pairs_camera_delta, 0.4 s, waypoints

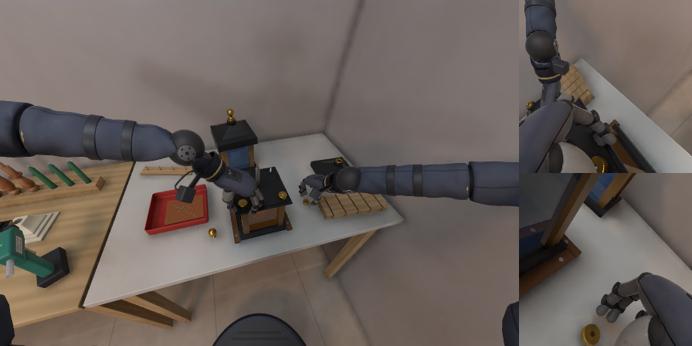R 189 96 682, 0 71 71, -45 -63 63, 37, tips 15 21 124, 24 73 126, 6 73 125, -10 40 66, -22 39 60. L -46 98 485, -1 72 69, -100 1 -2, 34, tips 14 -24 124, 24 -70 126, 11 -77 126, -10 -41 62, -22 -40 55. Base. Head 0 45. Camera 590, 0 -71 -70

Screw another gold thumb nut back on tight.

R: position x=+2 y=+1 z=+0 rotation rx=+0.1 ry=-0.1 rz=+0.1 grip=+1 thumb thumb_x=+0 thumb_y=+0 thumb_z=+0 ring ring_x=+0 ring_y=+0 ring_z=+0 little little_x=+0 little_y=+0 little_z=+0 | L: position x=-1 y=-8 z=+11 rotation rx=+0.8 ry=-16.0 rz=-15.9 grip=-18 thumb thumb_x=+0 thumb_y=+0 thumb_z=+0 index index_x=+0 index_y=+0 index_z=+0 middle middle_x=-6 middle_y=+15 middle_z=-4 ring ring_x=+0 ring_y=+0 ring_z=+0 little little_x=+1 little_y=+0 little_z=+0 | base forward=+0 left=+0 turn_left=+0.0
